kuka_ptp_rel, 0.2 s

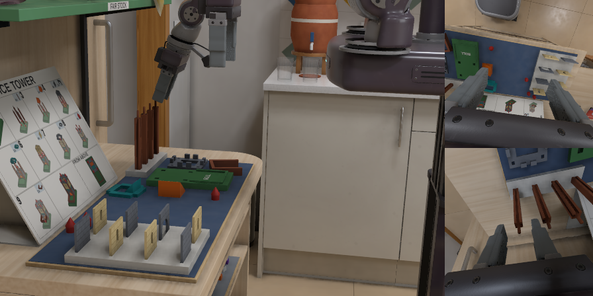R joints -4 44 19 87 -10 9 13, 568 -158 179, 34 0 -94, 0 100 0, 40. L joints 10 7 9 129 0 34 -10, 337 240 328, 0 0 -100, 0 100 0, 94. Torso joints 893. Base. Camera 112 1452 467, 18 -95 -25, -98 -19 2

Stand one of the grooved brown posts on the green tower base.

R: PTP_REL {A1 0.25, A2 2.48, A3 -0.35, A4 -2.07, A5 0.51, A6 -0.07, A7 -0.74}
L: PTP_REL {A1 -0.02, A2 0.07, A3 -0.01, A4 -0.08, A5 -0.01, A6 0.03, A7 0.03}
